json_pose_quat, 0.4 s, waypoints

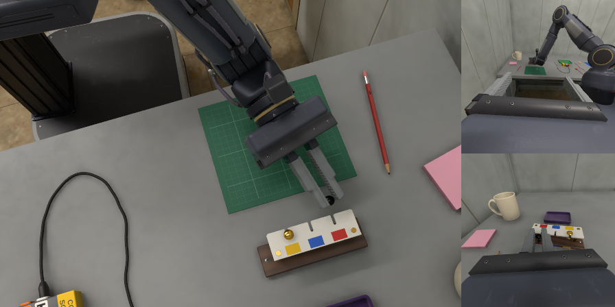R 435 -628 71, 34 -90 -26, -94 -35 0, 13. L 369 49 254, 2 -100 -7, -100 -2 0, 110. Camera 312 -756 652, 1 34 -94, 98 -19 -6
{"right": {"position": [0.435, -0.628, 0.071], "rotation": [0.346, 0.651, -0.454, 0.500], "gripper": 0.013}, "left": {"position": [0.369, 0.049, 0.254], "rotation": [0.476, 0.521, -0.514, 0.487], "gripper": 0.110}}

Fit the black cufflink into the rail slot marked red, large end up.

{"right": {"position": [0.435, -0.634, 0.068], "rotation": [0.347, 0.649, -0.453, 0.503], "gripper": 0.010}}
